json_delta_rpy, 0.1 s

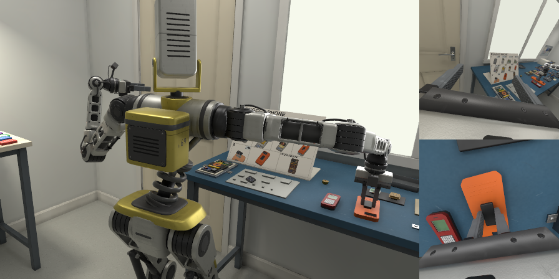R 337 -621 25, 0 0 -100, -7 -100 0, 24. L 318 342 361, 77 -64 -7, -64 -77 -1, 110. Base. Camera -806 -523 500, 87 41 -26, 44 -90 4

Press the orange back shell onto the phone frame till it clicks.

{"right": {"position": {"x": 0.0, "y": -0.1, "z": 6.0}, "grip": 0.00}}
